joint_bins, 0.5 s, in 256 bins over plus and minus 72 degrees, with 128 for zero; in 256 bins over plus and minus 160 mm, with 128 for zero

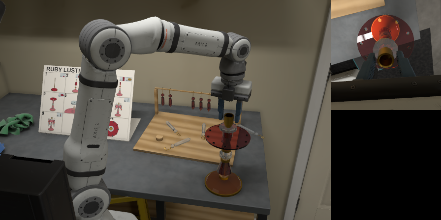R joints 51 9 97 1 73 142, 375 -361 1093, 1 -1 -100, -22 -98 1, 40. Torso joints 426. Camera -516 -348 1607, 85 18 -49, 20 -98 -2

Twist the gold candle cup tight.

129 128 128 130 128 25 92 128
